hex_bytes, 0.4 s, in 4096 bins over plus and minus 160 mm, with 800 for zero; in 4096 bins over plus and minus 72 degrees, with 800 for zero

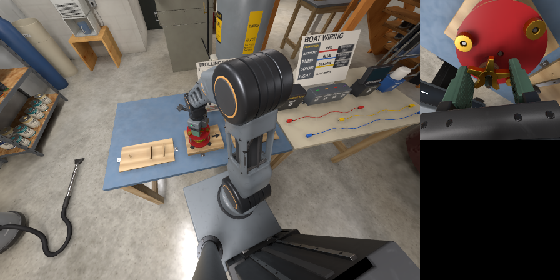R -55 564 415, 0 100 0, 38 0 93, 51. Base. Head -22 58. Camera 1536, 0 85 53, 100 0 0

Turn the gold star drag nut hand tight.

80A8078008027FF809491800800800800800
